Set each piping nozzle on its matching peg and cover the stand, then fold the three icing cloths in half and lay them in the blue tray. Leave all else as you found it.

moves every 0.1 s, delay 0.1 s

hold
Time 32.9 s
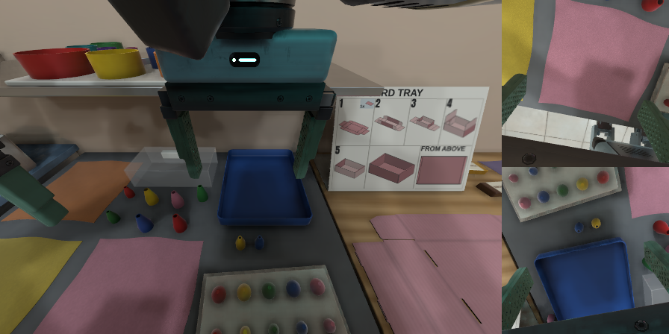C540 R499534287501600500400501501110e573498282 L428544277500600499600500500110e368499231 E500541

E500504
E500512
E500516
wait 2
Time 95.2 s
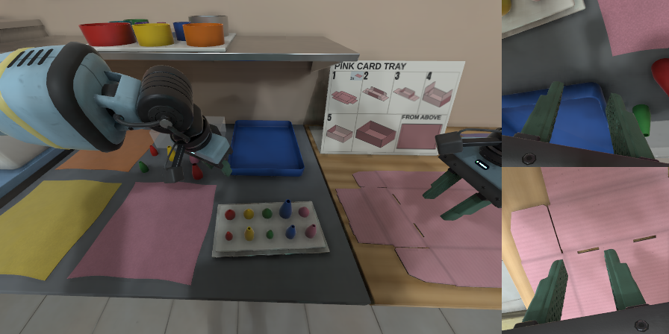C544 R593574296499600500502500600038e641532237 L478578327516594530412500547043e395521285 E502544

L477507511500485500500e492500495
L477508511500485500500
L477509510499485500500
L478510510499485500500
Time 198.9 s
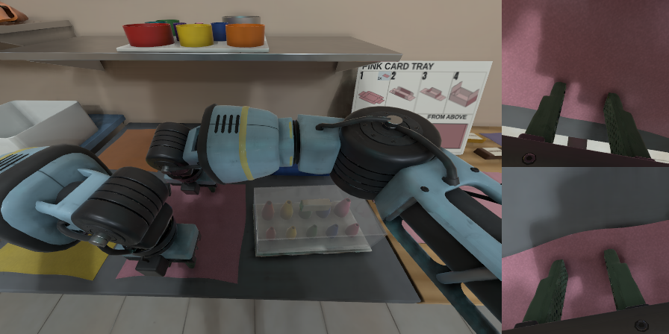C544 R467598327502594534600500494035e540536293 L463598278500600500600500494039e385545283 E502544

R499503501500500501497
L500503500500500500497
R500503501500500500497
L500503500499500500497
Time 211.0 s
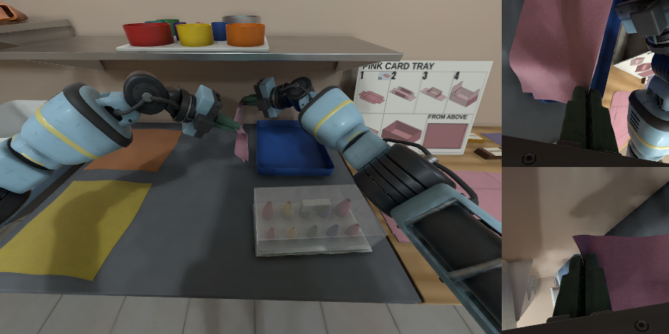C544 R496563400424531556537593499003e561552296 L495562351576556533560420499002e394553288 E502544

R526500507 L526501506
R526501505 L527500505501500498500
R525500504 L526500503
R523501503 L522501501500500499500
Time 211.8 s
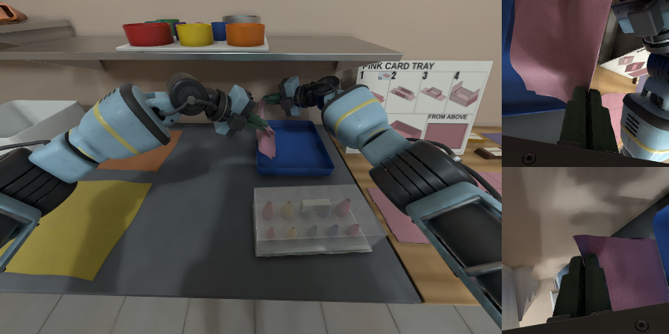C544 R513563403424531557537593499003e567551296 L512562354577554533557418499002e406553294 E502544

hold
hold
hold
hold
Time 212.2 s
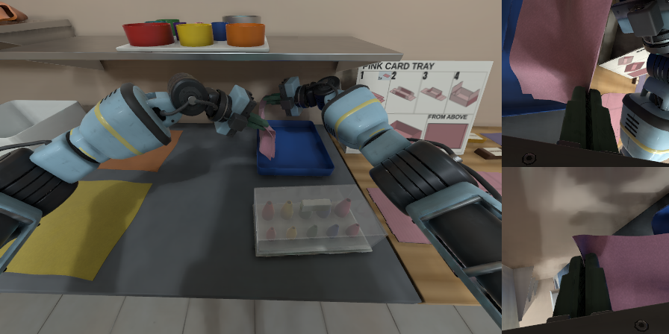C544 R513563403424531557537593499003e567551296 L512562354577554533557418499002e407553294 E502544

R500500500
hold
hold
hold
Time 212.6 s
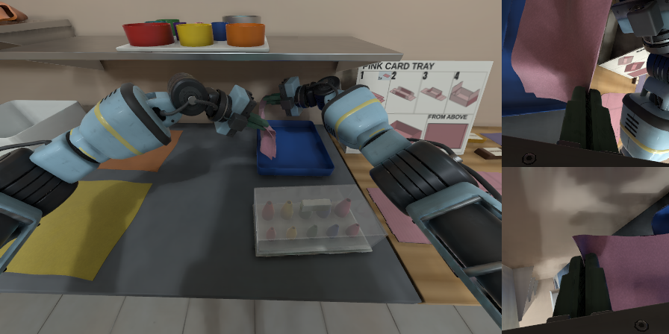C544 R513563403424531557537593499003e567551296 L512562354577554533557418499002e407553294 E502544

hold
hold
hold
hold
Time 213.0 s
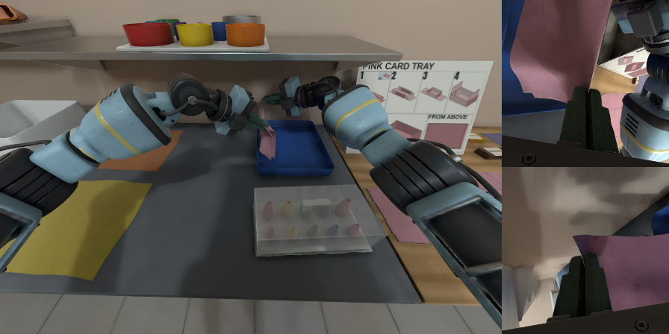C544 R513563403424531557537593499003e567551296 L512562354577554533557418499002e407553294 E502544

R500500500500499500500
hold
hold
hold
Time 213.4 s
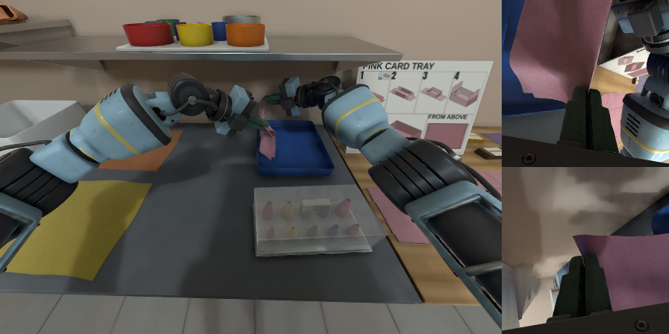C544 R513563403423531556537593499003e566550296 L512562354577554533557418499002e407553294 E502544

hold
hold
hold
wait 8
Re503494500
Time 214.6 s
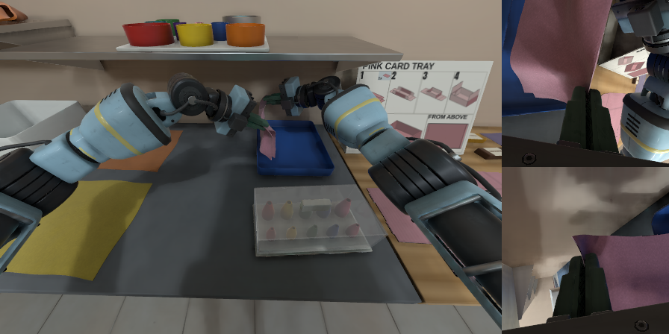C544 R513563403423531556537593499003e566550296 L512562354577554533557418499002e407553294 E502544

hold
Re503494500
hold
Re502494500
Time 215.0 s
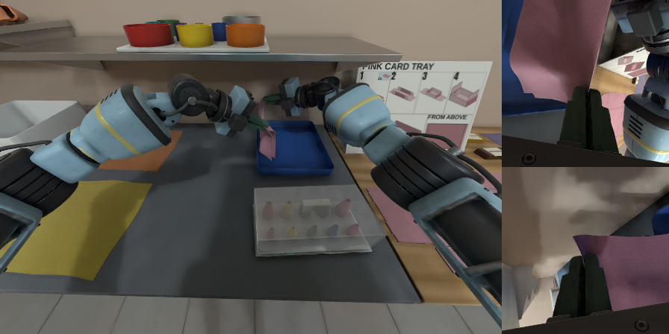C544 R513563403423531556537593499003e567548296 L512563354578554533557418499002e407553294 E502544

hold
hold
R502502500500500498500e502493500 L503502500500500501500
R505504500500500497500 L506504500500500502500
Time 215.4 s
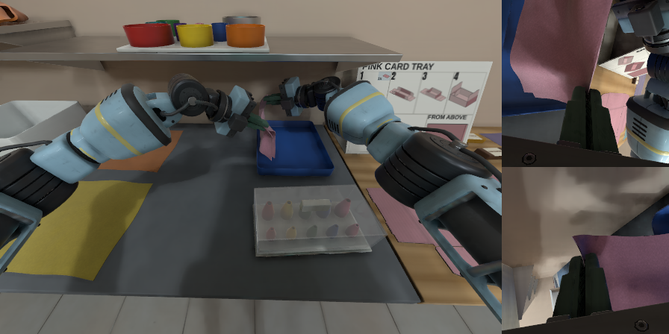C544 R513563403423531556537593499003e568546296 L512563354577554533557418499002e407553294 E502544

R510506500500500496500 L509506499500500503500
R512509500499500494500 L511508500500500504500
R513510500500500492500 L513509500500500504500
R514510500500500492500 L514511500500500505500
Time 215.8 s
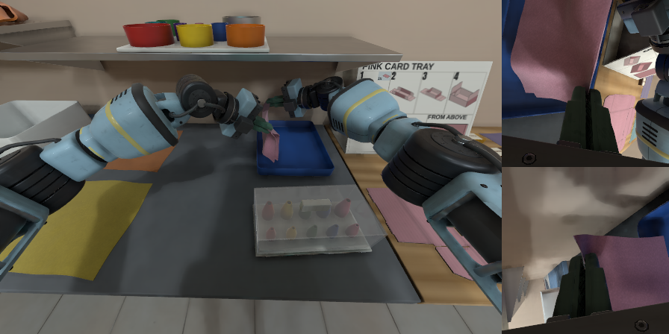C544 R517566403426538556545589499003e570545296 L516566354575558533562421499002e412552296 E502544

R515512500500501491500 L515512500500500506500
R514512500500501490500 L515512499500500507500
R514513500500500489500 L514512499500500507500
R513513499500500489500 L514513500499500508500
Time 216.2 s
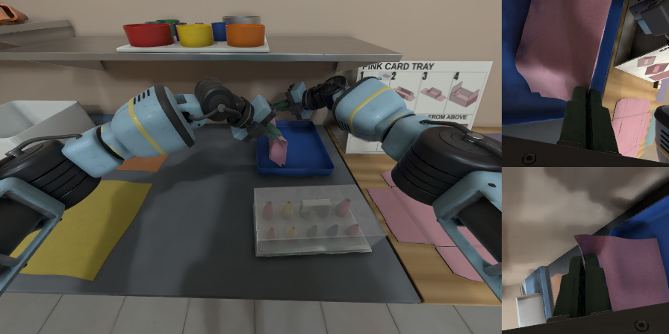C544 R524572403433548556557582499003e573544296 L523571353569565533569427498002e419551298 E502544

R513513499500500489500 L514514500499500508500
R514513500500501489500 L514513500500500508500
R514513500500501490500 L513513500500500508500
R513513500500500490500 L513512500500500507500
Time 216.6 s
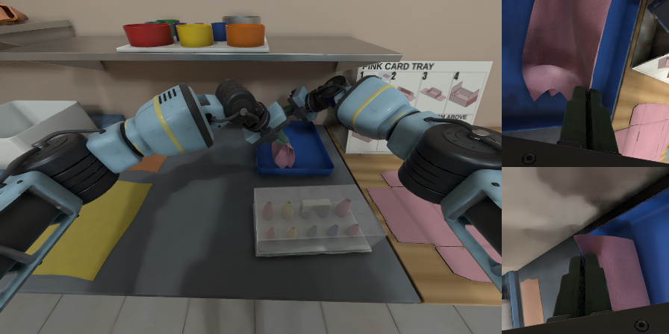C544 R530577403442558557570572498003e575542295 L529577354560573533577436499002e429549300 E502544

R512513500500500489500 L513512500500500507500
R512512500500500488500 L512512500500500508500
R513512500500501488500 L513511499500500508500
R512511500500501488500 L513511499499500509500
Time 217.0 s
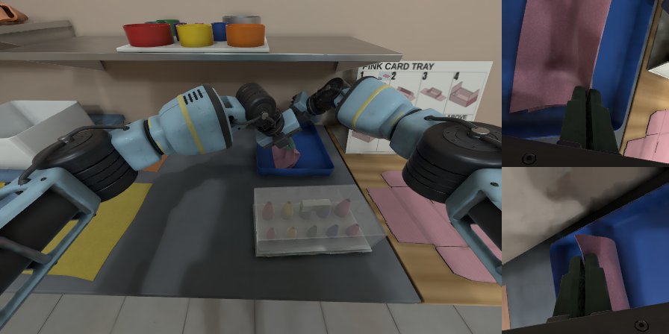C544 R536583403452567557581559498003e575541295 L535582354552579532584446499002e439547300 E502544

R512510500500500487500 L512511500499500509500
R512511499500500487500 L512511500500500508500
R512511500500500487500 L512510500500500508500
R512510500500500487500 L512510500500500509500
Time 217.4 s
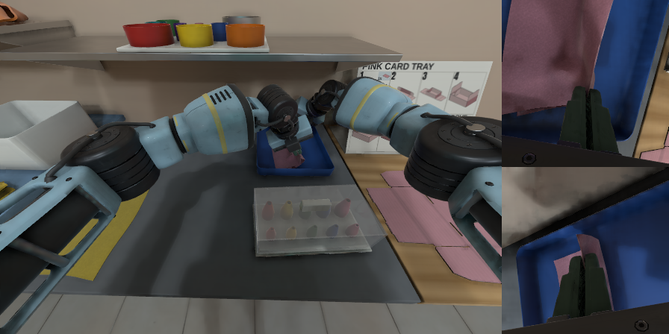C544 R541588402466575557591542498003e573540296 L540587353541585532590457499002e451545299 E502544

R511510500501500487500 L512510500500500509500
R511510500501501488500 L511510499500500508500
R510509500500500489500 L508506499500500506500
R509507500500500490500 L505503500500500503500
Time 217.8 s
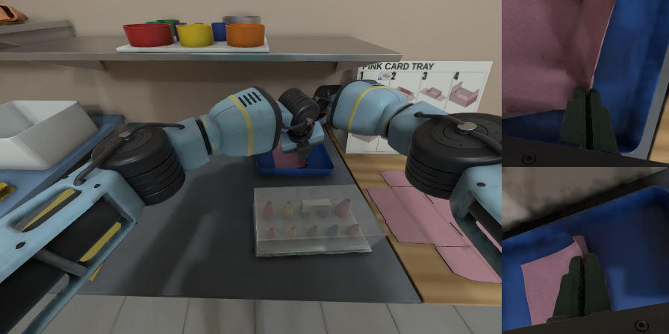C544 R546592402481579558597524498003e571539296 L545592353530590531595469499002e462544296 E502544

hold
R501501500
hold
hold
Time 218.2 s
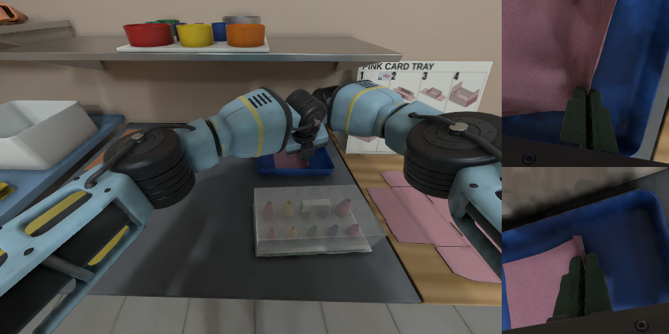C544 R548594402487581558598518498003e571539296 L546592353529590532595470499002e464544295 E502544

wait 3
Re502506501
hold
Re503508501
Re503509501 L500500500
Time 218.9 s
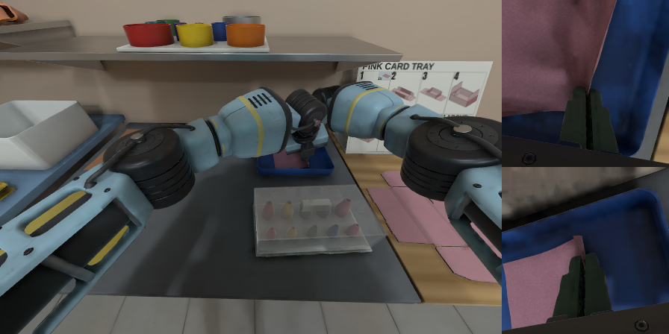C544 R548594402487581558598518498003e572541296 L546592353529590532595470499002e464544295 E502544

Re503510500
hold
Re500508501
Re500510500
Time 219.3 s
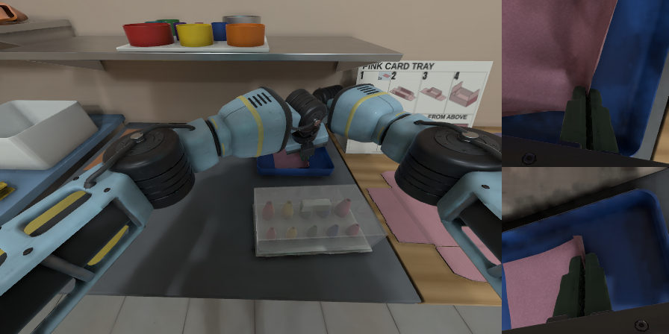C544 R548593402487581558598518498003e573545296 L546592353529590532595470499002e464544295 E502544

Re500510500
hold
Re499507500
hold
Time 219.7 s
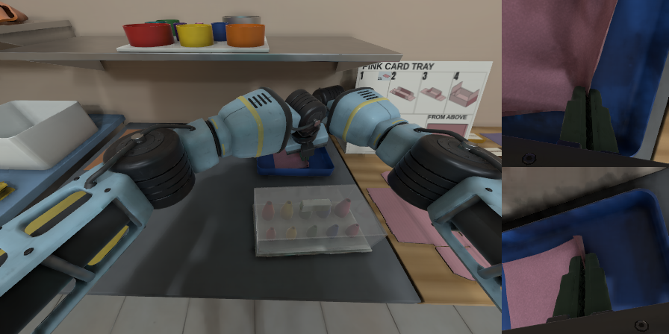C544 R548594402487581558598518498003e573548296 L546592353529590531595470499002e464544295 E502544

hold
hold
R500500500
hold
R501500500500500500515 L500500500500500501516
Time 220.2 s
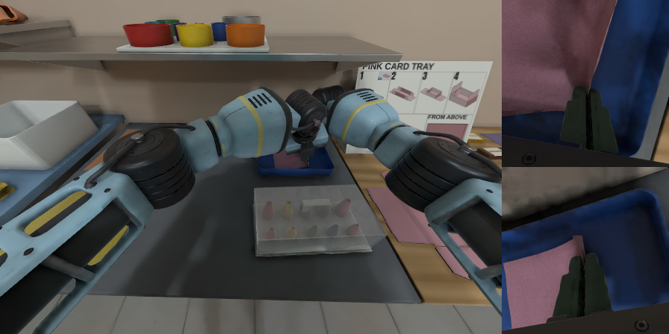C544 R548594402487581558598518498003e573549296 L546592353529590532595470499002e464544295 E502544

R500500500
hold
hold
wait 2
R503500500500500498500 L503500500500500498500
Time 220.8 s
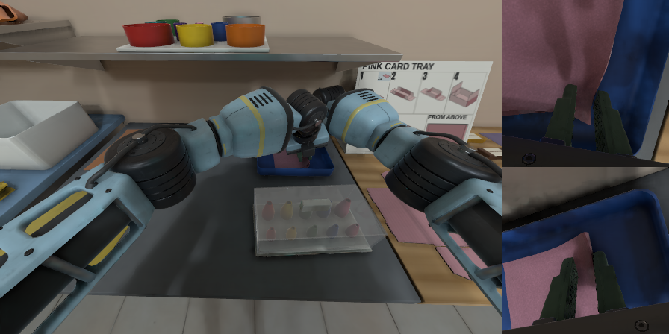C544 R548594402487581558598518498018e573549296 L546592353528591531596471499018e464544295 E502544

R507500500500500497500 L506501500500500496500
R510499500500500495500 L508501500500500495500
R512499500500500494500 L510500500500500494500
R511498499500500494500 L510500500500500492500
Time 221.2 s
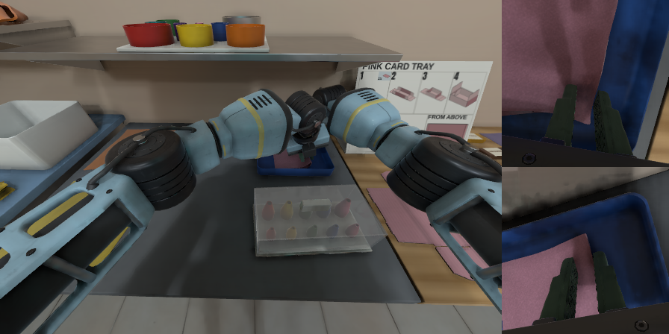C544 R551593402491581558599512498018e574548295 L549592353533589531594465499018e464545295 E502544

R510498499500500494500 L509500500501500492500
R507496497501500496500 L506497499501500493500
R505494495 L504494499501500494500
R503492493502500500500 L503491499501500495500
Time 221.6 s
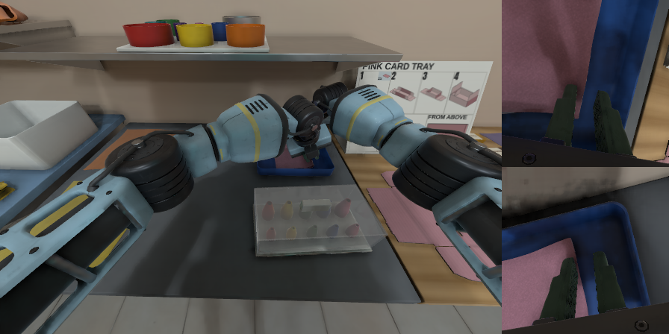C544 R555592401497581558600505498018e578547295 L552591353543584532589455499018e461547296 E502544

R501492493 L503490498500500496500
R501493494501501500500 L501492499500500497500
R501495495 L500494499
R500498497 L500497500500500499500
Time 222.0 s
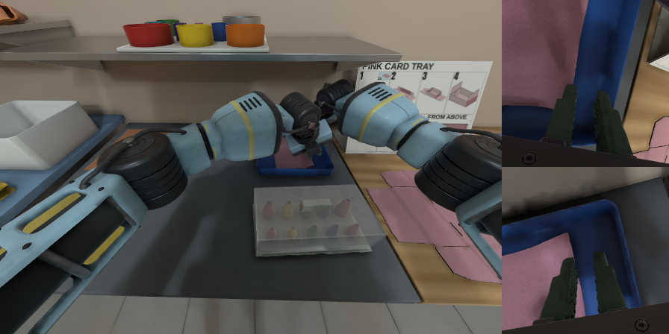C544 R556589399498580560600505498018e585546293 L553588352548582533587450498018e459547297 E502544

hold
hold
hold
R499498493501499500532 L498495498500499500540
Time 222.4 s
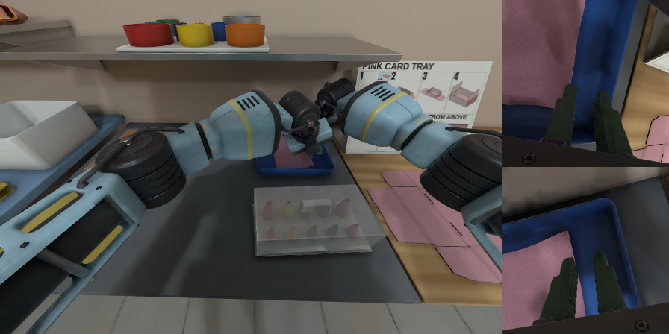C544 R556589398498580560600505498018e585546293 L553587352548581533586450498018e459547297 E502544

R499496485 L497490497500498500540
R500493477501500501500 L494485495499498500540
R499492471501501501500 L490483494498497501540
R499492469502500501500 L487483492497496501540
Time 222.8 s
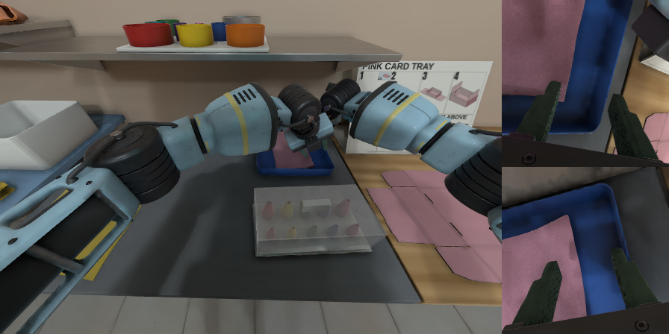C544 R555586389497579562600506498050e597545289 L550581351546582533587450502063e455543298 E502544

R498492469502500501500 L484484490497495500540
R498491472500500501500 L479487490496493500533
R497491475499500502500 L475490490494492500500
R497493475 L468491492493490500500
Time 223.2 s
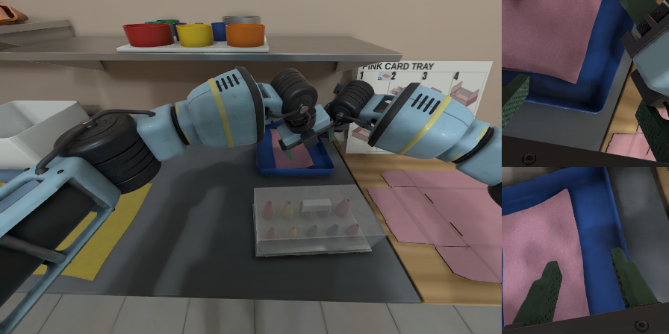C544 R554582377496578562600508497050e606544284 L543576344544584531586451511110e447540299 E502544

R500494475499499501500 L458493496493486500500e464492502
R502493476500497502500e519496487 L450494500493483500500e460492501
R501493477501496503500e520496486 L448494501492483500500
R497492481502496503500 L457495491492486499500
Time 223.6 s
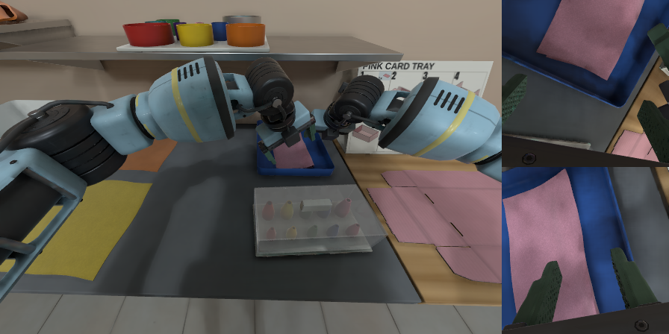C544 R553579367496580560600509496050e611542281 L525573340538588530583454530110e431537300 E502544

R497493484501497503500 L460498486492488500500
R497493485499499502500 L461499486493489500500
R496493486498499501500 L462500486493490501500
R496493488498499501500 L463501486493490502500
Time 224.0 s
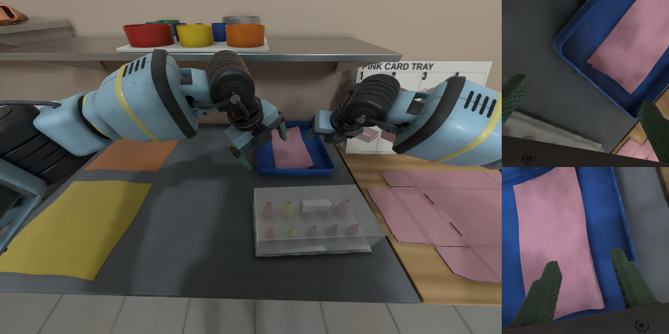C544 R552576360492580560599512498050e615541278 L507572335533591527577458548110e416537297 E502544

R497494488498500501500 L464502487493490502500
R496494488498500501500 L463503487493490502500
R495494489497499500500 L463503487493490502500
R496494490497499500500 L464503487494490502500
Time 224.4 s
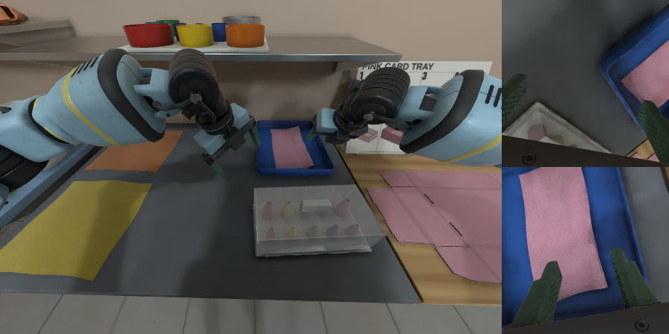C544 R550573354491582557599512498050e616539277 L491573329526594523569465564110e403537293 E502544

R495494491497500500500 L463504487494490503500e473498487
R496494491498500500500 L463505488494490503500e474497486
R496495491498499501500 L464505488493490502500
R496496492497500501500 L464504487493490502500
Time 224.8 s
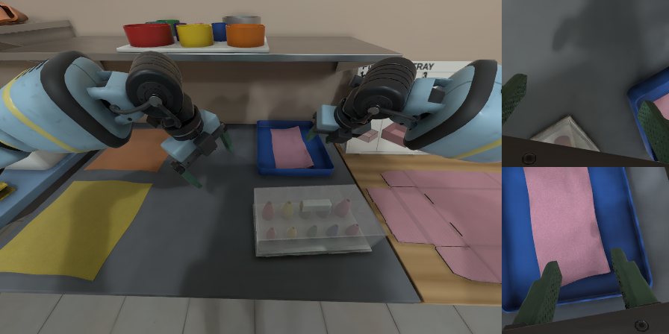C544 R548571350490584554599513498050e616538277 L474575324520596517559474576110e392537287 E502544

R496497492497500500500 L464505487494490503500
R496497493498500500500 L464505487495490503500
R496497493498500499500 L464506487495489502500
R496497493498500499500 L464507487496488502500
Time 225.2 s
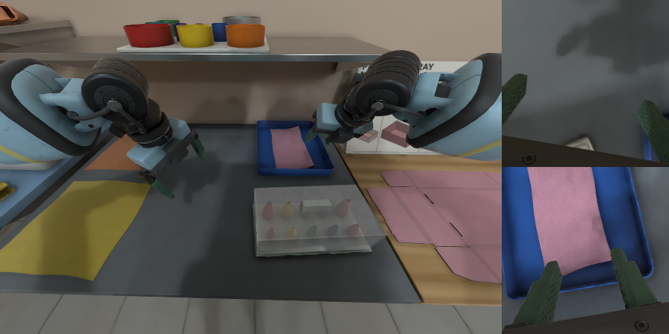C544 R547569347490586551599513498050e615537277 L458577318514598512546482587110e381538279 E502544

R496497494498499499500 L465508487496489503500
R497498494498499499500 L465509488496489503500
R496498494498500499500 L465510488495488503500e479501477
R496498494498500499500e498494501 L465510487496488503500
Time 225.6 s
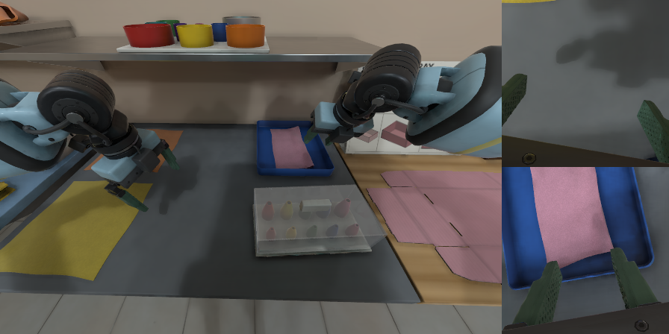C544 R545568344491587548599511498050e614535278 L442581312508599508531490595110e371539269 E502544

R496498494498500499500 L465510487496488503500
R496498495498500499500 L465512487496488503500
R496500495498500499500 L466513488496489502500
R496499496498500499500 L469512489496490502500
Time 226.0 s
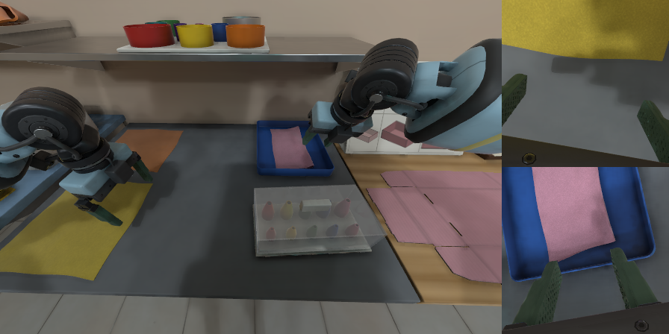C544 R543567342492589546599510498050e613534279 L427586307503600504513496599110e364541258 E502544

R497499497498500499500 L474510490497491502500
R498499498499500499500 L480508493498493502500
L487506495498496502500
L493503497499498501500
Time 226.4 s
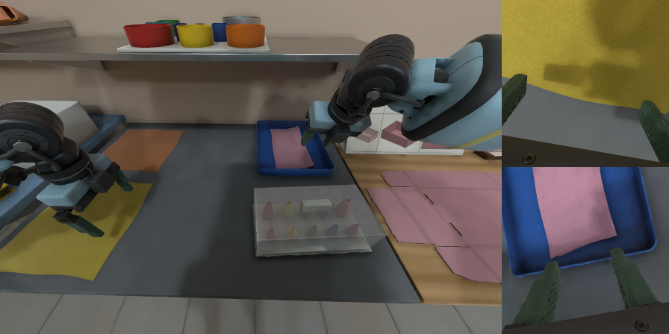C544 R542567341493589544600508498050e612533280 L418590303500600500503500600110e360542251 E502544

hold
hold
hold
L501502500
L501504500
